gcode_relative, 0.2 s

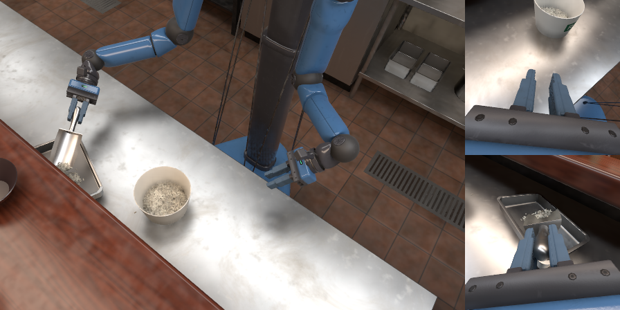R 585 -353 114, 83 48 -27, 56 -74 38, 21. L 390 290 159, 56 -56 -61, -71 -71 0, 24. Camera 896 478 1037, -47 -31 -83, -61 79 6

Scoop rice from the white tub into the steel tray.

T1 G91 G1 X0.2 Y-0.3 Z2.3 A-7.1 B-1.6 C2.4 S0.0
